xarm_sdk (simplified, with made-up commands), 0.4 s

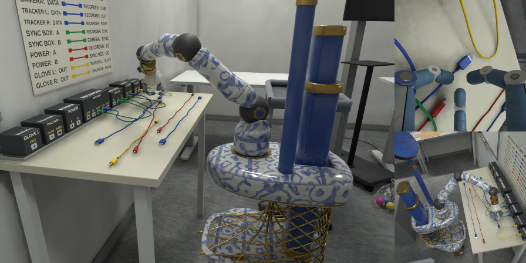R 540 -293 838, 0 -59 -81, -87 -40 29, 22, tips 0 -19 133, 16 9 132, -17 9 132. Base. Camera 74 1070 1156, 18 -92 -35, -98 -19 1
arm.set_servo_cartesian([540.4, -292.7, 838.2, 160.3, -30.8, -55.0])
arm.set_gripper_position(133)
arm.move_thumb(0.0, -19.1, 132.7)
arm.move_index(16.5, 9.3, 132.4)
arm.move_middle(-16.9, 9.5, 132.2)
base.move(0.0, 0.0, 0.0)

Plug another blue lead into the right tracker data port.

arm.set_servo_cartesian([542.0, -317.2, 814.0, 160.6, -31.1, -53.7])
arm.set_gripper_position(137)
arm.move_thumb(0.0, -19.0, 132.8)
arm.move_index(15.8, 8.9, 132.5)
arm.move_middle(-16.5, 9.5, 132.0)
base.move(-0.1, 0.0, 0.0)
